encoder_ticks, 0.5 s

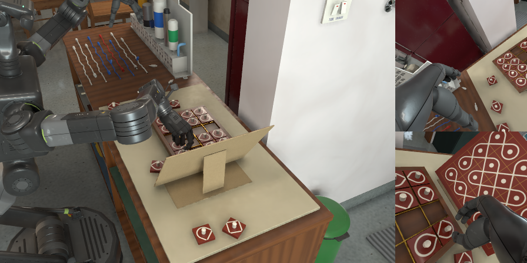R joints 114 35 -113 105 68 -96 128, 530 -221 93, 3 -1 -100, 53 -85 3, 24, tips 15 27 124, 24 66 125, 6 66 125, -10 41 66, -21 39 60. L joints 118 38 -55 98 79 -116 54, 468 186 414, 0 0 -100, -100 0 0, 96, tips 15 12 123, 21 -106 124, 4 -106 125, -13 -107 122, -28 -104 102. Torso joints 204. Base. Camera 163 -1155 926, 33 72 -61, 91 -41 1
3345,2446,759,3244,2820,958,3500,24,15,27,124,24,66,125,6,66,125,-10,41,66,-21,39,60,3387,2479,1423,3166,2951,733,2661,96,15,12,123,21,-106,124,4,-106,125,-13,-107,122,-28,-104,102,204,0,0,2048

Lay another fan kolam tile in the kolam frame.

3352,2513,746,3466,2848,893,3663,24,15,27,124,24,66,125,6,66,125,-10,41,66,-21,39,60,3385,2480,1422,3167,2949,735,2661,96,15,12,123,21,-106,124,4,-106,125,-13,-107,122,-28,-104,102,205,0,0,2048
